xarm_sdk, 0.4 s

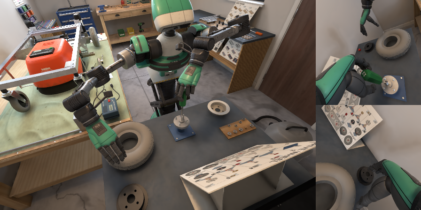R 599 -459 190, 0 0 -100, 89 46 0, 96, tips 15 -10 124, 21 99 126, 4 104 126, -12 104 122, -28 102 103. L 498 -118 262, 0 -1 -100, -55 84 0, 39, tips 15 -20 124, 23 -74 125, 7 -74 125, -10 -41 63, -22 -39 57. Base. Camera 950 -368 690, -70 19 -69, 33 94 -7
right.set_servo_cartesian([599.0, -459.3, 190.3, -179.9, -0.1, 117.7])
right.set_gripper_position(849)
right.move_thumb(14.8, -9.6, 123.8)
right.move_index(20.5, 99.0, 126.2)
right.move_middle(4.1, 103.6, 125.6)
right.move_ring(-12.4, 103.9, 122.0)
right.move_little(-28.1, 102.4, 103.4)
left.set_servo_cartesian([497.6, -118.5, 262.2, -179.7, -0.2, -146.9])
left.set_gripper_position(343)
left.move_thumb(14.8, -20.2, 124.4)
left.move_index(23.5, -73.8, 125.2)
left.move_middle(6.6, -74.2, 125.4)
left.move_ring(-10.3, -40.8, 63.4)
left.move_little(-21.7, -39.0, 57.2)
base.move(0.0, 0.0, 0.0)

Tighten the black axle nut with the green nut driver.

right.set_servo_cartesian([599.0, -459.7, 190.5, -179.9, -0.1, 117.7])
right.set_gripper_position(850)
right.move_thumb(15.3, -10.1, 123.4)
right.move_index(20.7, 103.3, 124.7)
right.move_middle(4.2, 103.7, 125.5)
right.move_ring(-12.4, 104.0, 122.0)
right.move_little(-28.0, 102.5, 103.4)
left.set_servo_cartesian([497.0, -120.1, 261.9, -179.9, -0.5, -97.2])
left.set_gripper_position(344)
left.move_thumb(15.0, -20.3, 124.4)
left.move_index(23.3, -73.7, 125.2)
left.move_middle(6.6, -73.8, 125.3)
left.move_ring(-10.3, -40.8, 65.3)
left.move_little(-20.7, -38.9, 59.4)
base.move(0.1, 0.0, 0.0)
